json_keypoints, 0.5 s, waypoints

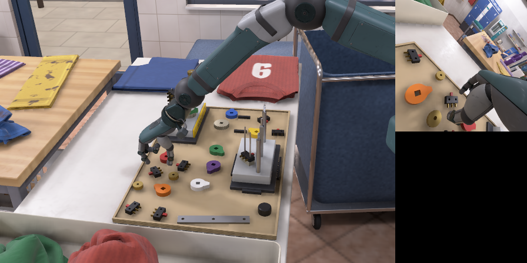R 535 -496 52, -9 -3 -100, 76 -65 -5, 30, tips 16 15 125, 15 78 125, 6 44 74. Base. Camera 932 547 805, -38 -77 -52, -88 48 -5
{"arm": {"points": [545.6, -493.3, 171.7, 515.8, -479.9, 53.6, 553.9, -512.8, 51.0], "thumb": [15.6, 15.4, 124.9], "index": [15.1, 77.9, 125.3], "middle": [6.3, 43.8, 74.1]}, "base": [0.0, 0.0, 0.000]}

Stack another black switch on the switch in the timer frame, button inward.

{"arm": {"points": [475.0, -507.4, 156.1, 528.5, -477.4, 50.0, 536.4, -527.0, 51.8], "thumb": [15.7, 15.3, 124.9], "index": [15.2, 77.1, 125.3], "middle": [6.3, 43.8, 74.2]}, "base": [0.1, 0.0, 0.000]}
